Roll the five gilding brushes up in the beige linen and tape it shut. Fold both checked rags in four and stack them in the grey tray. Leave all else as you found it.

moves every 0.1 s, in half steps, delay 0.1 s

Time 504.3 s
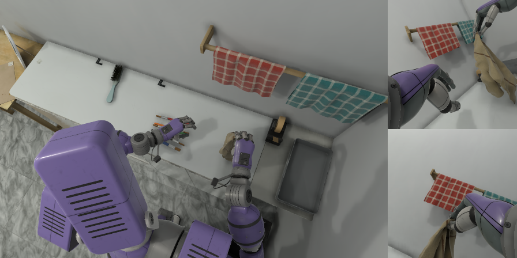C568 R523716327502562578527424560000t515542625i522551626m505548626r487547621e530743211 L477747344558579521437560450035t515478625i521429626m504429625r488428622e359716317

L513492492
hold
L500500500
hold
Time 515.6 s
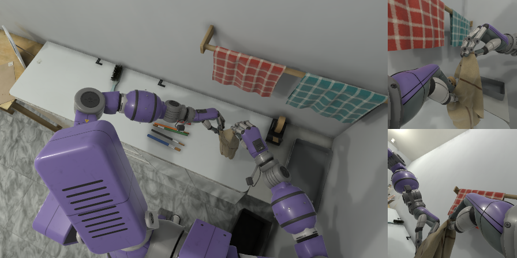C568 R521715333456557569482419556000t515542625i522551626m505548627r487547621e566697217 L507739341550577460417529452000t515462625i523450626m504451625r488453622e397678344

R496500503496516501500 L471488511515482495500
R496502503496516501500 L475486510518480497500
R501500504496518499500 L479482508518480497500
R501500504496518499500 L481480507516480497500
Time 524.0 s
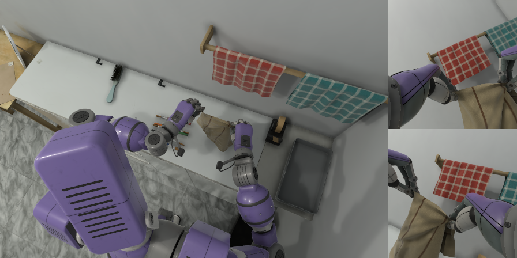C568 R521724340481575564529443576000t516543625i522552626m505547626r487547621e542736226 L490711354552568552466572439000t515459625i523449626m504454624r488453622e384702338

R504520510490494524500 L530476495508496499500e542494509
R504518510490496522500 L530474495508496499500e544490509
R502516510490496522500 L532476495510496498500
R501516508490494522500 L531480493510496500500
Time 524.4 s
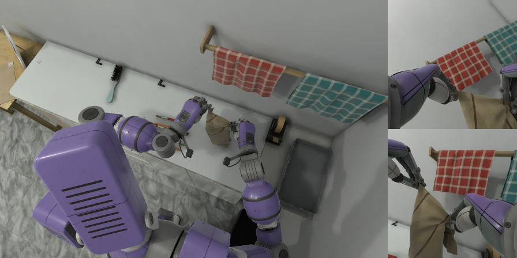C568 R521729342463575555535456583000t516543625i522552626m505547626r487547621e545733228 L497705353551563559469577444000t515459625i523449626m504454624r488453622e396702340

R501514508492494524500 L533480492508496501500
R499514508492494524500 L535482490508494501500
R499514508490494522500 L534486488506494501500e555496501
R499512508490496522500 L534488488506494501500e553494499
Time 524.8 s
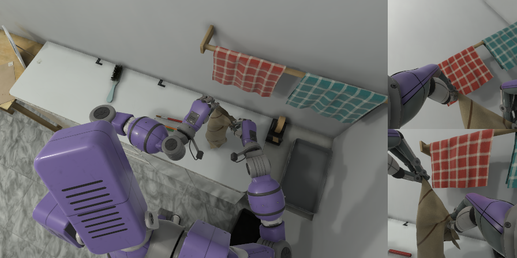C568 R520732343448570548538469587000t516543625i522552626m505547626r487547621e547731229 L505701351548560564471580448000t515459625i523450626m504454624r488453622e408701340

R499508506493496519500 L529492491506496501500e542496497
R499504504494496513500 L521494492504498499500
R500502502497498507500 L509498494502498500500
R500500500
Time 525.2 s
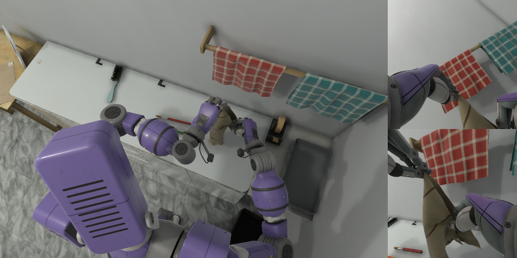C568 R520733344438566543539479590000t516543625i522552626m505547626r487547621e548731231 L510699349546557568472582450000t515459625i523450626m504454624r488453622e414701340

hold
hold
hold
hold
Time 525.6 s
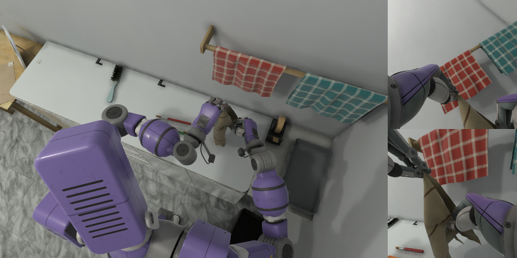C568 R520733344438565543539478590000t516543625i522552626m505547626r487547621e548731231 L510699349545557568472582450000t515459625i523450626m504454624r488453622e414701340

Rt501517493i498489496m499497497r500503501
Rt499500498i499504500m498510500r500509501
Rt499481500i500518500m499523500r499526502
Rt499474500i500524499m500526501r500524500
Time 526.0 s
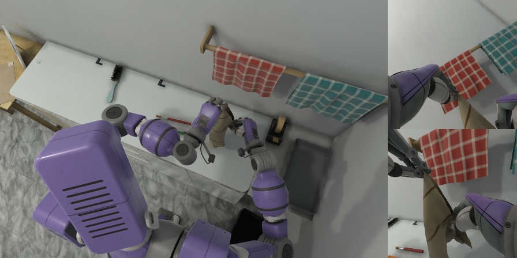C568 R520733344438565543539478590000t515541624i522553626m504552625r487553622e548731231 L510699349546557568472582450000t515459625i523450626m504454624r488453622e414701340

Rt500476500i499522498m501516499r501516499
Rt500488500i499512499m500510499r501509499
Ri499504500
Rm500503500
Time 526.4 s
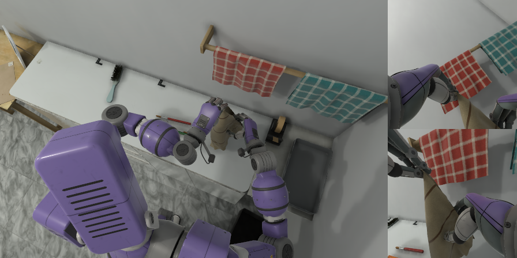C568 R520733344438565543539478590044t515517624i521577625m504575625r488576622e548731231 L510699349546557568472582450000t515459625i523450626m504454624r488453622e414701340

hold
hold
hold
hold
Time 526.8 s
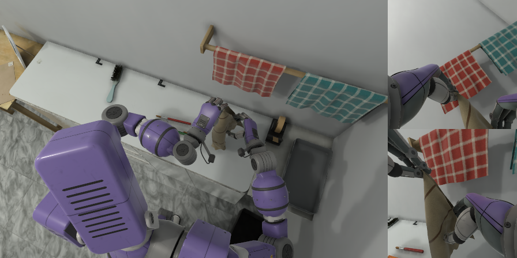C568 R520733344438565543539478590046t515516624i521577626m504577625r487577622e548731231 L510699349546557568472582450000t515459625i523450626m504454624r488453622e414701340

hold
hold
R502506500
R504518497
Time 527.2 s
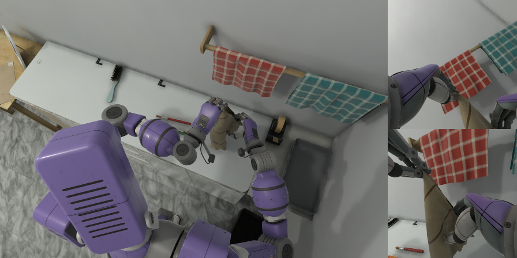C568 R520733344438565543539478590046t515516624i521577626m504577625r487577622e548731231 L510699349546557568472582450000t515459625i523450626m504454624r488453622e414701340

R504526497
R504528499
R506528497
R506528497
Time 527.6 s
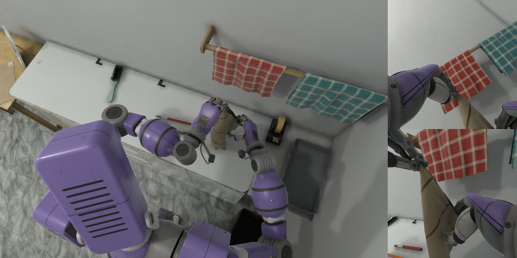C568 R520739344438565543539479590046t515516624i521577626m504577625r487578622e547732229 L510699349546557568472582450000t515459625i523450626m504454624r488453622e414701340

R506528497
R506528497
R506526497
R506526499
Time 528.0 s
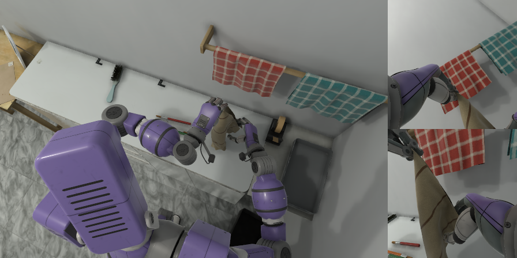C568 R521744343438565543539478590046t515516624i521577626m504577625r487578622e546732227 L510699349546557568472582450000t515459625i523450626m504454624r488453622e414701340

R504522499
hold
hold
hold
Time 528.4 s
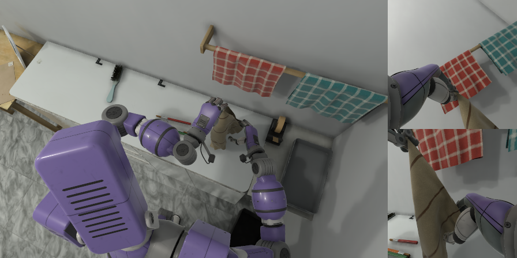C568 R522748343438565543539478590046t515516624i521577626m504577625r487578622e546733227 L510699349546557568472582450000t515459625i523450626m504454624r488453622e414701340

hold
hold
hold
hold
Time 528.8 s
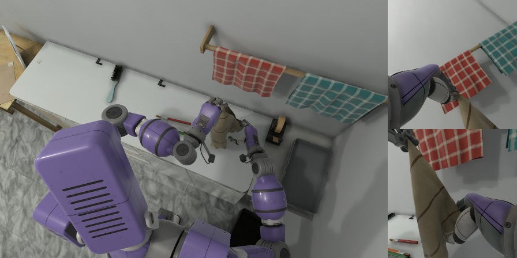C568 R522748343438565543539478590046t515516624i521577626m504577625r487578622e546733227 L510699349546557568472582450000t515459625i523450626m504454624r488453622e414701340

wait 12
R502502502498500500500
R505504503498498500500
R507506503498496502500
R511508504498496500500
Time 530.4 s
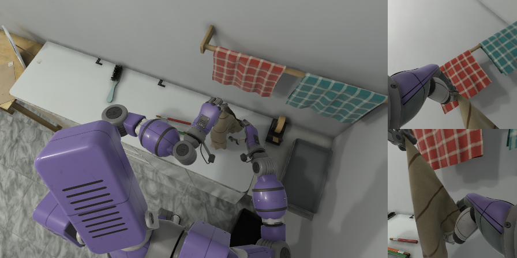C568 R523749343436565541538480590046t515516624i521577626m504577625r487578622e546732228 L510699349546557568472582450000t515459625i523450626m504454624r488453622e414701340

R513508506498494500500
R513508504498494500500
R513508504496496501500
R511508504496496503500
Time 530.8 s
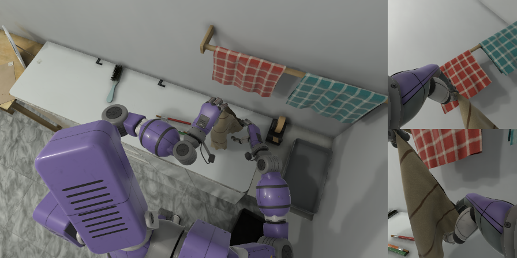C568 R526751344435566537534482592046t515516624i521577626m504577625r487578622e548731230 L510699349545557568472582450000t515459625i523450626m504454624r488453622e414701340

R507506505498496502500
R505504503500496500500
R504504501
hold
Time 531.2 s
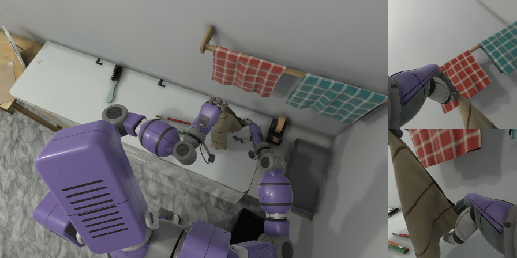C568 R527752345433566535532483593046t515516624i521577626m504577625r487578622e548731231 L510699349546557568472582450000t515459625i523450626m504454624r488453622e414701340

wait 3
Rt500504500i500497500m500497500r500497500
Rt500506500i500495500m500495500r500495500
Ri500494500r500494500
Rt500505500i500494500m500495500r500494500
Rt500504500i500494500m500495500r500494500
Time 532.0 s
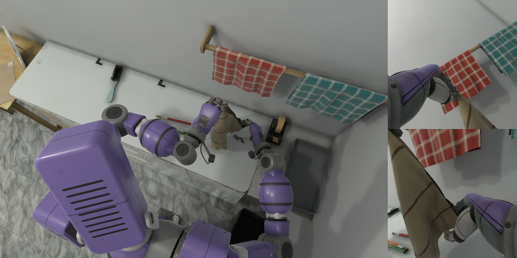C568 R527752345433566535532483593036t515521624i521573626m504573625r487573622e548731231 L510699349546557568472582450000t515459625i523450626m504454624r488453622e414701340

Rt500504500i500494500m500495500r500494500
Rt500504500i500494500m500495500r500494500
Rt500505500i500494500m500495500r500494500
Rt500505500i500494500m500495500r500494500
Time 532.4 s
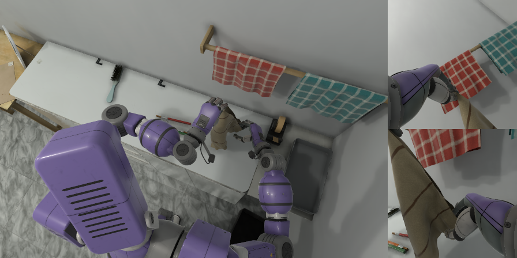C568 R527752345433566535532483593023t515527625i521564626m504566625r487564622e548731231 L510699349546557568472582450000t515459625i523450626m504454624r488453622e414701340

Rt500505500i500494500m500495500r500494500
Rt500505500i500494500m500495500r500494500
Rt500505500i500494500m500495500r500494500
Rt500505500i500493500m500495500r500494500
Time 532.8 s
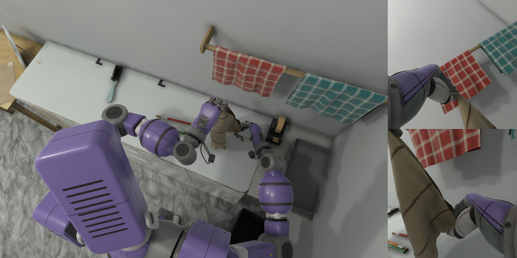C568 R527752345433566535532483593010t515533625i521557626m504559625r487557622e548731231 L510699349546557568472582450000t515459625i523450626m504454624r488453622e414701340

Rt500505500m500495500r500495499
Rt500505500i500494499m500495500r500495499
Rt499505500i500494498m500495500r500494500
Rt499506500m500495500
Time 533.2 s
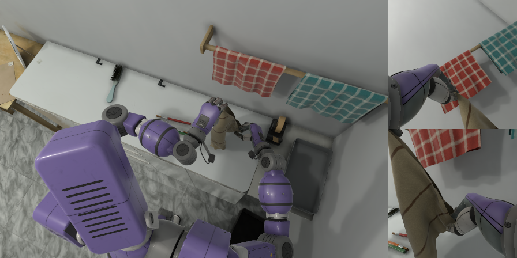C568 R527752345433566535532483593000t515538625i521551626m504553625r487550621e548731231 L510699349546557568472582450000t515459625i523450626m504454624r488453622e414701340

Rt500508499m500495500
Rt501509499m500495500
Rt501508498m500498499
Rt502514495i499492497m500496497
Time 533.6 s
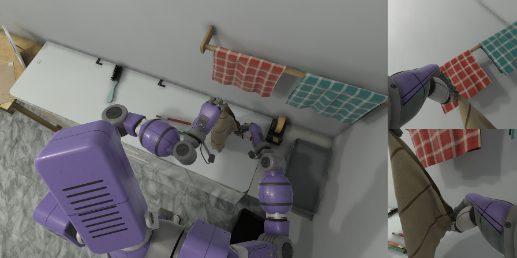C568 R527752345433566535532483593000t514539626i522551626m504550627r487547622e548731231 L510699349546557568472582450000t515459625i523450626m504454624r488453622e414701340

Rt502520493i498489496m501495497
Rm501494497
hold
hold
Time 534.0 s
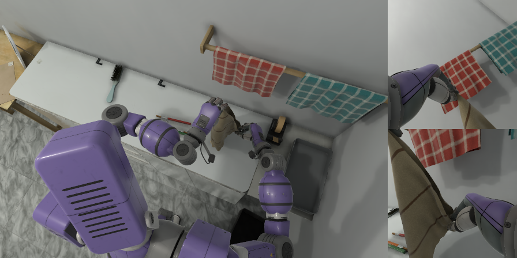C568 R527752345433566535532483593000t514541625i521550626m504550626r487547622e548731231 L510699349546557568472582450000t515459625i523450626m504454624r488453622e414701340

hold
hold
hold
hold
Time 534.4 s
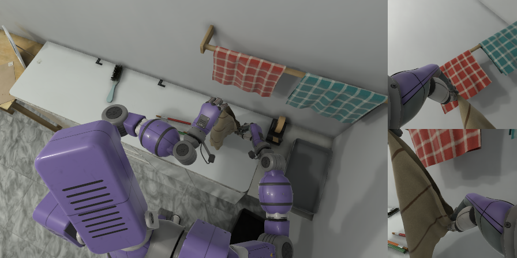C568 R527752345433566535532483593000t514541625i521550626m504550626r487547622e548731231 L510699349546557568472582450000t515459625i523450626m504454624r488453622e414701340

hold
hold
hold
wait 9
R504498497501502496500 L498502502498500500500
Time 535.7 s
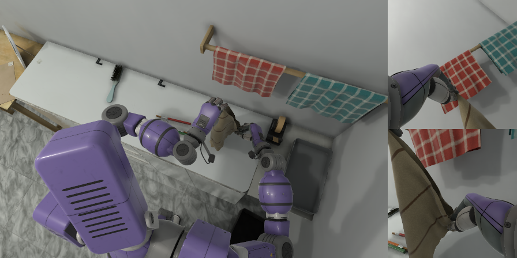C568 R527752345433566535532483593000t514541625i521550626m504550626r487547622e548731231 L510699349546557568472582450000t515459625i523450626m504454624r488453622e414701340

R507494493504504489500 L492506503496500501500
R510486486507504484500 L483510505494502501500
R513478483509506482500 L477514506494502499500
R513472483511506480500 L475514506494500499500
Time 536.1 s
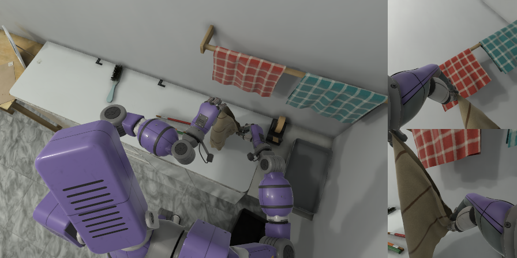C568 R529751343439569539533477592000t514541625i521550626m504550626r487547622e549730228 L508701350546559566471580448000t515459625i523450626m504454624r488453622e412701340

R513470482511506480500 L475514506494500501500
R511472484509508480500 L477512506496500501500
R510470486511510480500t503518493 L477510506496500501500e474496501
R508470486509508482500 L477510506496500501500
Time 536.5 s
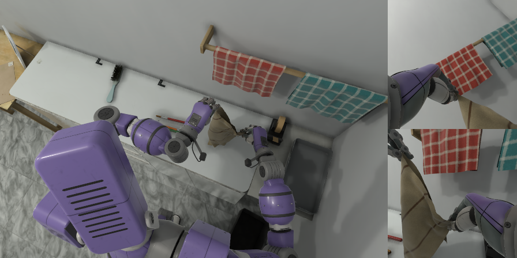C568 R532744340453574547533466588000t514541625i521550626m504550626r487547622e550728222 L503704351546562564471578445000t515459625i523450626m504454624r488453622e405703340

R507468484509508482500 L477510506496500501500
R510468486509508482500 L479512506496498501500
R508466486509508482500 L479510506
R506466487509508482500 L479510506496500501500
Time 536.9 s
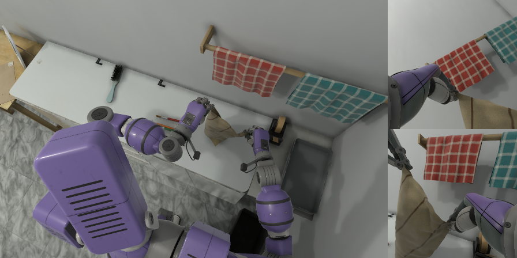C568 R535736337468576556533453582000t514541625i521550625m504549626r487547622e548729217 L497706353545564562471576442000t515459625i523450626m504454624r488453622e398703339

R504464489509508482500 L477512506
R500466490509508482500 L478510504496500501500
R498464490509510480500 L478510504496498501500e478496500
R497464492509512482500 L480510503
